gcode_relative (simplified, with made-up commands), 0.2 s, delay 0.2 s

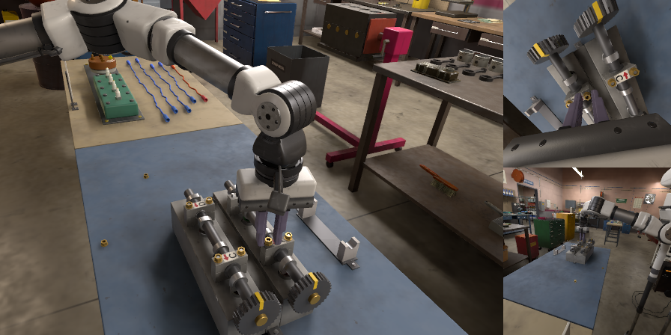R 676 -438 128, 0 1 -100, -87 48 0, 17. Base. Camera 357 -744 530, 56 64 -52, 77 -63 6

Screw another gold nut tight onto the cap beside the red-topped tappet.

G91 G1 X0.0 Y0.0 Z0.0 A0.0 B0.0 C0.0 S0.5
